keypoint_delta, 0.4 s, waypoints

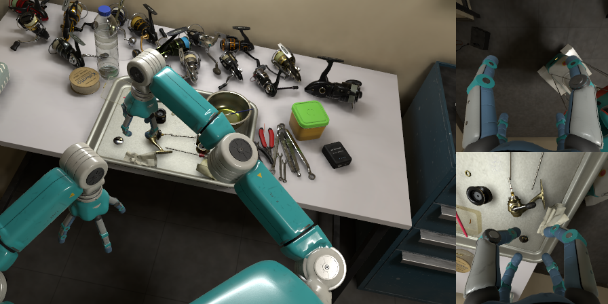R -106 996 891, -10 99 3, -61 -3 -79, 52, tips 0 -32 123, 33 0 123, 0 33 123, -33 0 123. L -174 998 587, 0 100 0, 81 0 59, 126, tips 0 73 123, 73 0 123, 0 -73 123, -73 0 123. Camera 1097, 10 77 64, 99 -13 0

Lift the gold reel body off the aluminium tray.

R559488536466498501492495495t500499499i500500500m500500500r501500500 L500500500
